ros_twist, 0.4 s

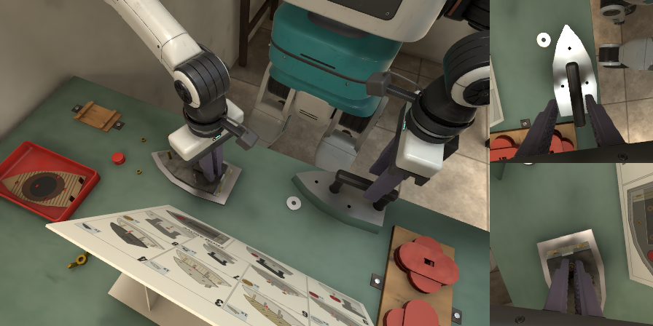R 430 -81 36, 0 0 -100, 96 -26 0, 10. L 325 210 120, 0 -1 -100, -99 -13 0, 46. Base. Camera 666 118 580, -46 -24 -86, -52 85 4

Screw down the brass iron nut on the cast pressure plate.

right_twist: {linear: {x: -0.001, y: 0.001, z: 0.000}, angular: {x: 0.00, y: 0.00, z: 1.28}}
right_gripper: {position: 0.025}
left_twist: {linear: {x: 0.000, y: 0.000, z: 0.000}, angular: {x: 0.00, y: 0.00, z: 0.00}}
left_gripper: {position: 0.046}
cmd_vel: {linear: {x: 0.000, y: 0.000}, angular: {z: 0.000}}
